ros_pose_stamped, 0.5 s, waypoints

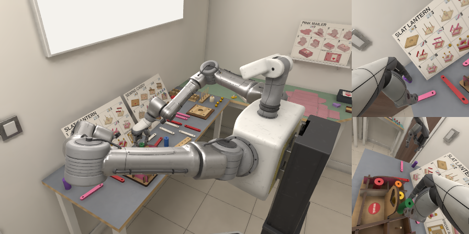R 631 71 926, -1 -2 -100, 46 89 -2, 12, tips 15 30 134, 16 68 135, 7 48 68, -11 39 68. L 653 349 972, 1 0 -100, -99 -12 -1, 24, tips 14 -23 134, 17 -78 135, 7 -47 80, -11 -43 72. Base. Camera -120 757 1720, 52 -68 -52, -79 -61 2
right_pose: {position: {x: 0.6312, y: 0.0708, z: 0.9258}, orientation: {x: -0.238, y: -0.971, z: 0.009, w: 0.004}}
right_gripper: {position: 0.0122}
right_thumb: {thumb_x: 0.0151, thumb_y: 0.0296, thumb_z: 0.1338}
right_index: {index_x: 0.0165, index_y: 0.0679, index_z: 0.1351}
right_middle: {middle_x: 0.0072, middle_y: 0.0481, middle_z: 0.0679}
right_ring: {ring_x: -0.0110, ring_y: 0.0393, ring_z: 0.0679}
left_pose: {position: {x: 0.6530, y: 0.3491, z: 0.9722}, orientation: {x: -0.748, y: 0.663, z: -0.001, w: 0.003}}
left_gripper: {position: 0.0238}
left_thumb: {thumb_x: 0.0140, thumb_y: -0.0226, thumb_z: 0.1338}
left_index: {index_x: 0.0167, index_y: -0.0783, index_z: 0.1354}
left_middle: {middle_x: 0.0069, middle_y: -0.0470, middle_z: 0.0801}
left_ring: {ring_x: -0.0105, ring_y: -0.0430, ring_z: 0.0716}
base: {forward: 0.0000, left: 0.0000, turn_left: 0.000}

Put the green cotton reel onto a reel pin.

right_pose: {position: {x: 0.6318, y: 0.0712, z: 0.9133}, orientation: {x: -0.234, y: -0.972, z: 0.006, w: 0.003}}
right_gripper: {position: 0.0000}
right_thumb: {thumb_x: 0.0190, thumb_y: 0.0626, thumb_z: 0.1209}
right_index: {index_x: 0.0225, index_y: 0.0366, index_z: 0.1211}
right_middle: {middle_x: 0.0072, middle_y: 0.0481, middle_z: 0.0678}
left_pose: {position: {x: 0.6531, y: 0.3491, z: 0.9721}, orientation: {x: -0.748, y: 0.663, z: -0.001, w: 0.004}}
left_gripper: {position: 0.0242}
left_thumb: {thumb_x: 0.0134, thumb_y: -0.0228, thumb_z: 0.1337}
left_index: {index_x: 0.0167, index_y: -0.0781, index_z: 0.1354}
left_middle: {middle_x: 0.0069, middle_y: -0.0471, middle_z: 0.0803}
